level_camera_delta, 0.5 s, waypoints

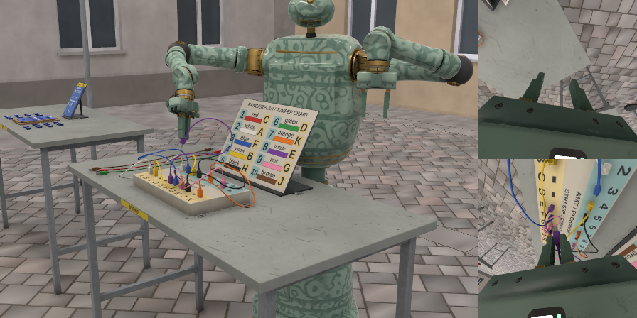R -187 352 1733, -1 90 -44, 53 38 76, 12. L 398 249 1539, -5 99 -16, 97 1 -25, 50. Base. Camera 1395, 0 24 97, 100 1 0

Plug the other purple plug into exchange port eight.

R600548437503527447488 L500500500 B500500500
